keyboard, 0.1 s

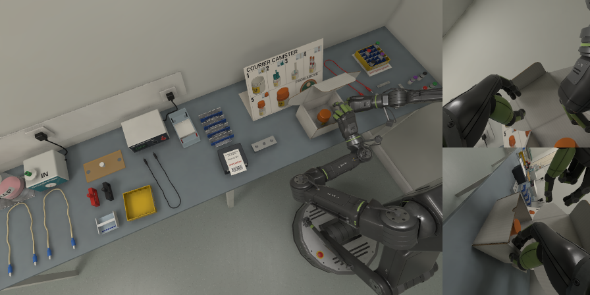R 565 1083 635, -19 86 47, -97 -9 -22, 5, tips 15 34 124, 24 53 124, 6 56 125, -10 43 56, -22 42 51. L 465 964 563, -34 42 84, 16 91 -39, 30, tips 15 -25 124, 24 -69 126, 6 -69 125, -10 -40 66, -21 -39 60. Base. Camera 1183, -4 93 38, 100 4 0

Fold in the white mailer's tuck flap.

R> d1 r2 x5 thumb -1 -5 1 index 1 1 0 middle 0 3 1 L> a1 s3
